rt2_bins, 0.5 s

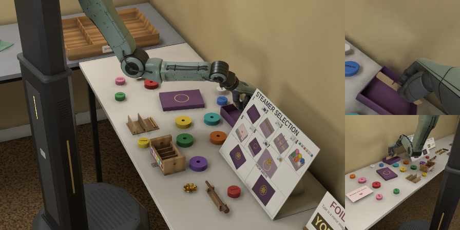R 571 -413 72, 7 0 -100, 97 -22 7, 0, tips 20 46 148, 31 64 150, 8 64 150, -13 52 67. Base. Camera -875 -1869 1390, 49 67 -55, 80 -59 0

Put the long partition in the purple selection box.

0 128 128 105 128 128 128 255 128 128 128 128 128 128 128 128 128 128 128 128 128 128 128
